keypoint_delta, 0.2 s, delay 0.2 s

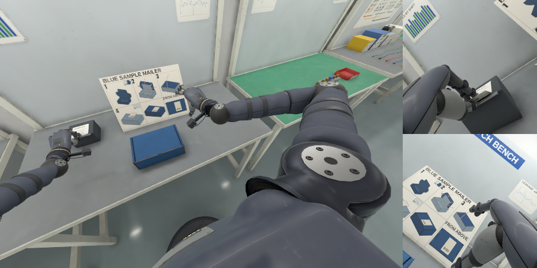R -77 394 497, -42 74 52, -47 -67 58, 96, tips 15 -12 123, 24 106 124, 7 106 125, -10 40 66, -21 39 60. L -616 528 408, -30 71 64, 30 71 -64, 0, tips 15 -39 124, 24 -51 126, 6 -51 125, -10 -40 64, -21 -39 57. Base. Camera 1420, 0 78 63, 100 0 0

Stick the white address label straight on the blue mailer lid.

R500500499500499501500499501t500500500i500500500m500500500r500500500l500500499 L500500499501500500501500500t502484494i497510496m500506497r500500495l501499497 B500500500
